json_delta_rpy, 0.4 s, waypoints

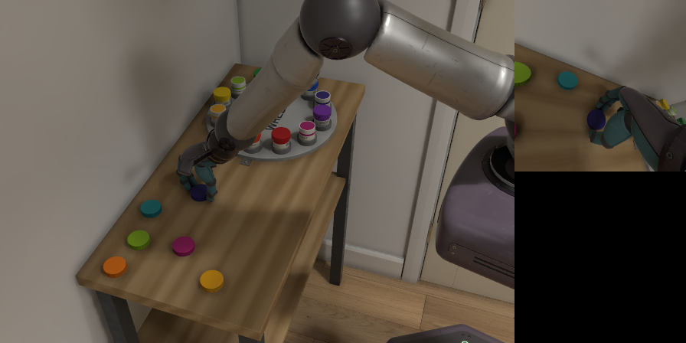R 633 136 16, 0 0 -100, 98 -18 0, 46, tips 15 17 124, 24 78 125, 6 78 125, -10 40 66, -22 39 59. Base. Camera 11 785 848, 44 -60 -66, -83 -56 -4

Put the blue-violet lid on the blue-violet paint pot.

{"arm": {"position": {"x": 0.1, "y": 0.0, "z": -3.8}, "rotation": {"roll": 0.0, "pitch": -0.1, "yaw": 0.0}, "grip": 0.25, "thumb": {"thumb_x": -0.3, "thumb_y": 5.8, "thumb_z": 0.0}, "index": {"index_x": 0.0, "index_y": -7.6, "index_z": 0.1}, "middle": {"middle_x": 0.0, "middle_y": -8.1, "middle_z": 0.0}, "ring": {"ring_x": 0.2, "ring_y": -0.1, "ring_z": 0.0}, "little": {"little_x": 0.1, "little_y": 0.0, "little_z": 0.7}}}
